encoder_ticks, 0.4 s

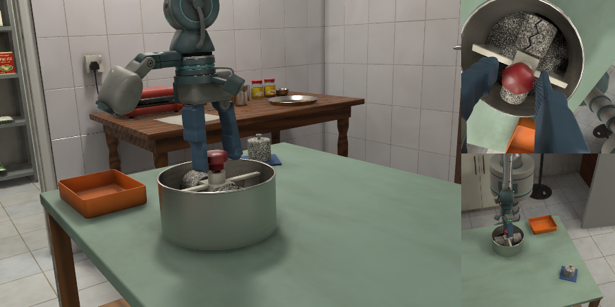R joints -8 49 90 -1 40 -114, 641 84 900, 1 -1 -100, -84 -54 -1, 57. Torso joints 246. Camera 577 -661 1101, 14 96 -24, 99 -16 -5
1956,2609,3067,2039,2506,754,57,246

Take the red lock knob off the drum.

1931,2615,3054,2045,2518,1408,57,246
